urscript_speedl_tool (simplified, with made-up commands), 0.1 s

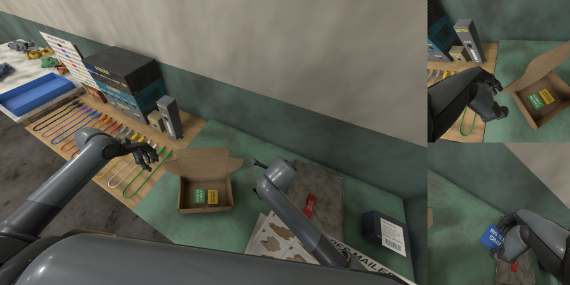R 256 608 288, 0 100 -1, 67 1 74, 47, tips 17 22 123, 27 87 125, 6 85 125, -16 83 121. L -252 550 310, 41 85 -34, -7 -34 -94, 38, tips 17 -20 123, 26 -74 125, 6 -74 124, -15 -74 121. Base. Camera 1589, 0 80 60, 100 0 0

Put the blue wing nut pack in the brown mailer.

right: speedl(in_tool([0.189, -0.218, 0.021, -0.01, 0.04, -0.58]), a=5)
right: rq_move(168)
right: set_thumb([0.000, 0.000, 0.000])
right: set_index([0.000, 0.000, 0.000])
right: set_middle([0.000, 0.000, 0.000])
right: set_ring([0.000, 0.000, 0.000])
left: speedl(in_tool([0.000, 0.000, 0.000, 0.00, 0.00, 0.00]), a=5)
left: rq_move(153)
left: set_thumb([0.000, 0.000, 0.000])
left: set_index([0.000, 0.000, 0.000])
left: set_middle([0.000, 0.000, 0.000])
left: set_ring([0.000, 0.000, 0.000])
set_base([0.000, 0.000, 0.00])
